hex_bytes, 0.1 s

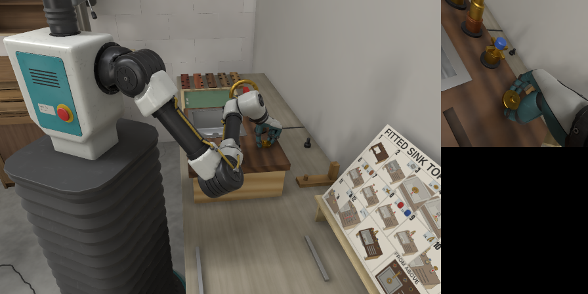R 177 621 1014, -1 100 0, 79 1 61, 39, tips 15 19 124, 24 73 126, 6 73 125, -10 43 56, -22 42 51. Base. Camera 786, 0 54 84, 100 -1 0

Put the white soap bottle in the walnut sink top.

800800800800800800BEC7F37D580280681A801800813806800800800800800800800800800
